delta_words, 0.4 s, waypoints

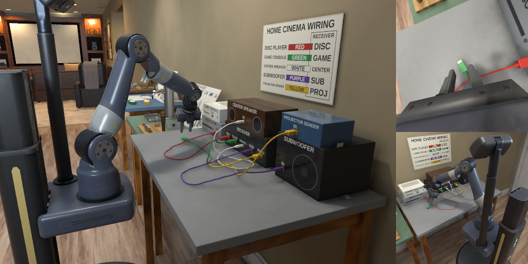R -61 360 1360, -15 88 46, 95 0 32, 33. Base. Camera 420, 0 26 96, 100 1 0

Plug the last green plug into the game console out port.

R left 4 down 46 away 11 ccw 14 B500500500
